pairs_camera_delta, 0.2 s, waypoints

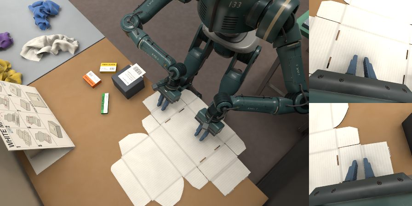R 34 14 1112, -29 70 65, -65 -65 41, 20. L 197 143 1029, -29 70 65, -65 -65 40, 20. Base. Camera 1001, -7 -48 -88

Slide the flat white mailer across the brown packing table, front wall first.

R: position x=+9 y=-6 z=+7 rotation rx=+0.3 ry=+0.3 rz=-0.6 grip=-1 | L: position x=+12 y=-6 z=+7 rotation rx=+0.3 ry=+0.4 rz=-0.6 | base forward=+0 left=+0 turn_left=+0.0
